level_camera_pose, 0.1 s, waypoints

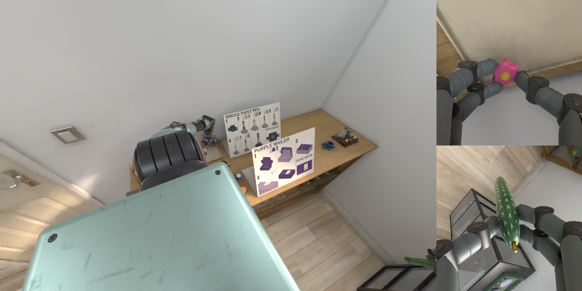R 640 547 17, 34 90 27, 25 -37 90, 13, tips 0 -17 145, 12 14 146, -12 13 146. L -64 775 698, 0 98 17, -100 0 -3, 14, tips 0 14 144, 12 -20 146, -12 -14 146. Base. Head 66 49. Camera 823, 0 75 66, 100 0 0
R660637254534590527525463590013t500500500i500500500m500500500 L484694425500598517400500497014t500500500i500500500m500500500 B500500500 E500500

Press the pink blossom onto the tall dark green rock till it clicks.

R660637254534590528525463590000t500528485i500478489m500478489 L484690424500599517400500497000t500473485i500523490m500520491 E499500
